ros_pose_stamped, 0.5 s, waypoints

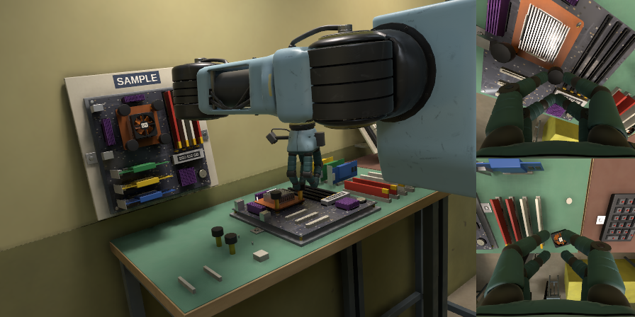R 385 -326 126, 0 0 -100, 0 -100 0, 16, tips 19 -16 131, 19 16 131, -19 16 131, -19 -17 131. L 422 -20 73, 0 -1 -100, 44 -90 0, 17, tips 18 16 130, 19 -17 130, -19 -5 126, -19 5 126. Base. Camera -227 592 350, 82 -54 -22, -57 -82 -11
right_pose: {position: {x: 0.3845, y: -0.3259, z: 0.1261}, orientation: {x: -1.000, y: -0.001, z: 0.000, w: 0.000}}
right_gripper: {position: 0.0161}
right_thumb: {thumb_x: 0.0186, thumb_y: -0.0160, thumb_z: 0.1310}
right_index: {index_x: 0.0186, index_y: 0.0163, index_z: 0.1309}
right_middle: {middle_x: -0.0186, middle_y: 0.0163, middle_z: 0.1308}
right_ring: {ring_x: -0.0186, ring_y: -0.0165, ring_z: 0.1307}
left_pose: {position: {x: 0.4217, y: -0.0204, z: 0.0726}, orientation: {x: 0.975, y: 0.223, z: -0.001, w: 0.003}}
left_gripper: {position: 0.0173}
left_thumb: {thumb_x: 0.0183, thumb_y: 0.0165, thumb_z: 0.1297}
left_index: {index_x: 0.0186, index_y: -0.0170, index_z: 0.1304}
left_middle: {middle_x: -0.0186, middle_y: -0.0048, middle_z: 0.1260}
left_ring: {ring_x: -0.0186, ring_y: 0.0046, ring_z: 0.1262}
base: {forward: 0.0000, left: 0.0000, turn_left: 0.000}

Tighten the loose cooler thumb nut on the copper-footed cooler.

right_pose: {position: {x: 0.3849, y: -0.3260, z: 0.1258}, orientation: {x: -1.000, y: -0.001, z: 0.000, w: 0.000}}
right_thumb: {thumb_x: 0.0184, thumb_y: -0.0163, thumb_z: 0.1309}
right_index: {index_x: 0.0186, index_y: 0.0170, index_z: 0.1311}
right_middle: {middle_x: -0.0186, middle_y: 0.0160, middle_z: 0.1308}
right_ring: {ring_x: -0.0186, ring_y: -0.0160, ring_z: 0.1305}
left_pose: {position: {x: 0.4271, y: 0.0023, z: 0.0739}, orientation: {x: 0.906, y: -0.424, z: 0.000, w: 0.002}}
left_gripper: {position: 0.0027}
left_thumb: {thumb_x: 0.0183, thumb_y: -0.0135, thumb_z: 0.1127}
left_index: {index_x: 0.0186, index_y: 0.0266, index_z: 0.0985}
left_middle: {middle_x: -0.0186, middle_y: 0.0260, middle_z: 0.1012}
left_ring: {ring_x: -0.0186, ring_y: -0.0261, ring_z: 0.1013}
base: {forward: 0.0000, left: 0.0001, turn_left: 0.000}
